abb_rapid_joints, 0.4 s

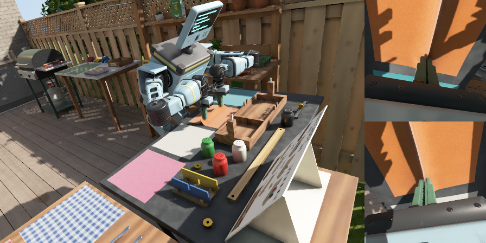R joints 112 49 -79 141 87 -97 2, 340 -177 833, 1 0 -100, 100 0 1, 2. L joints 120 13 -88 122 88 -93 19, 340 -3 832, 0 0 -100, -100 -1 0, 2. Torso joints 312. Base. Camera 1027 -1084 1425, -61 64 -47, 77 61 -17
T_ROB_R: MoveAbsJ [112.4,48.5,-79.4,141.3,87.0,-97.3,1.8], vmax, fine, tool0;
T_ROB_R: g_MoveTo 1.7;
T_ROB_L: MoveAbsJ [119.6,13.0,-87.8,121.7,87.8,-93.0,19.0], vmax, fine, tool0;
T_ROB_L: g_MoveTo 1.7;
Set_torso [311.5];
Set_base [0.0,0.0,0.0];

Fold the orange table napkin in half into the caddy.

T_ROB_R: MoveAbsJ [116.7,47.8,-75.1,140.8,94.7,-100.0,2.6], vmax, fine, tool0;
T_ROB_R: g_MoveTo 0.2;
T_ROB_L: MoveAbsJ [122.8,12.6,-83.4,121.0,93.5,-95.9,18.9], vmax, fine, tool0;
T_ROB_L: g_MoveTo 0.8;
